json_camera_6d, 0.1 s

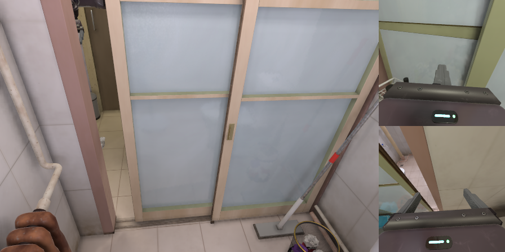R -610 -428 1223, 9 93 -35, -99 4 -13, 109. L 482 -512 1169, 48 52 -71, -88 23 -42, 0. Camera 1556, 4 -83 -56
{"right": {"position": [-0.610, -0.428, 1.223], "rotation": [0.110, -0.360, -0.927, -0.990, 0.045, -0.135], "gripper": 0.109}, "left": {"position": [0.482, -0.512, 1.169], "rotation": [0.052, -0.825, -0.563, -0.877, 0.232, -0.421], "gripper": 0.000}}

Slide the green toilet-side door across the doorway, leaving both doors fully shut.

{"right": {"position": [-0.610, -0.427, 1.223], "rotation": [0.108, -0.359, -0.927, -0.990, 0.046, -0.133], "gripper": 0.109}, "left": {"position": [0.521, -0.504, 1.160], "rotation": [0.045, -0.827, -0.560, -0.862, 0.251, -0.440], "gripper": 0.000}}
